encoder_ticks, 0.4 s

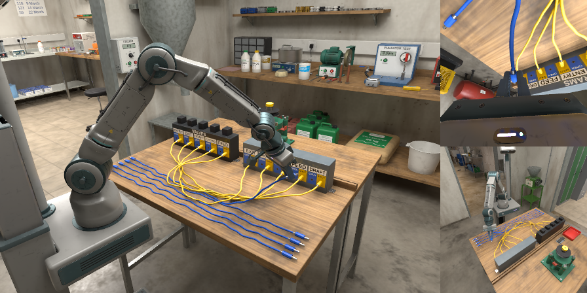R joints 38 33 2 98 22 22 -36, 588 -345 145, 47 -15 -87, 31 95 1, 12. Torso joints 493. Base. Camera -186 -860 664, 61 68 -41, 73 -68 -4
2480,2421,2073,3168,2294,2299,1636,12,493,0,0,2048

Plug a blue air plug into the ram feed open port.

2538,2496,2204,3130,2272,2306,1483,0,492,0,0,2048
